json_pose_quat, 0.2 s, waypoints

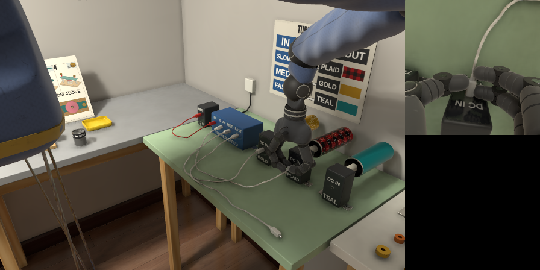R 750 -205 51, 0 0 -100, -7 100 0, 5, tips 0 -16 159, 15 10 160, -15 12 160. Base. Camera 54 -701 586, 54 71 -45, 79 -61 -2
{"arm": {"position": [0.750, -0.205, 0.051], "rotation": [0.002, -0.034, 0.999, 0.000], "gripper": 0.005, "thumb": [0.000, -0.016, 0.159], "index": [0.015, 0.010, 0.160], "middle": [-0.015, 0.012, 0.160]}, "base": [0.000, 0.000, 0.000]}

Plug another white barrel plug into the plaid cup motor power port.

{"arm": {"position": [0.749, -0.205, 0.051], "rotation": [0.002, -0.035, 0.999, 0.000], "thumb": [0.000, -0.019, 0.157], "index": [0.015, 0.017, 0.160], "middle": [-0.015, 0.017, 0.159]}}
